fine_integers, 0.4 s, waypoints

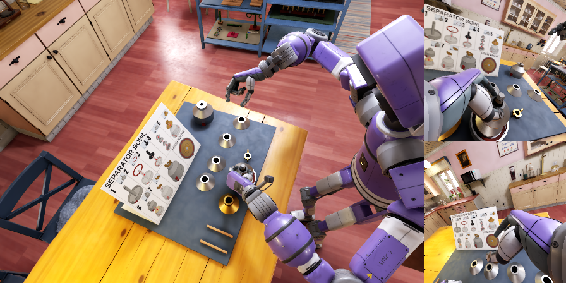R 493 -194 1227, 39 68 -62, 87 -50 0, 26, tips 15 18 124, 15 75 126, 7 44 74, -10 40 66. L 481 -10 1040, -26 -72 -64, -94 35 0, 21, tips 15 -21 124, 15 -69 126, 6 -45 66, -10 -41 59. Base. Camera 536 397 1874, 6 -55 -84, -100 2 -8
49281,-19398,122705,-21603,-12454,-10446,2562,1526,1849,12422,1534,7459,12553,664,4363,7444,-979,4031,6581,48106,-975,104003,13423,-19342,6269,2086,1490,-2108,12430,1509,-6934,12552,649,-4456,6639,-1008,-4140,5927,0,0,0

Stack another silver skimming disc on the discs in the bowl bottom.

49274,-19384,122675,-21602,-12455,-10448,2579,1541,1823,12421,1536,7461,12552,665,4367,7368,-978,4049,6512,48111,-982,100335,13431,-19339,6272,590,1594,-2694,12332,1581,-6310,12438,648,-4465,6643,-1006,-4143,5919,3,3,0
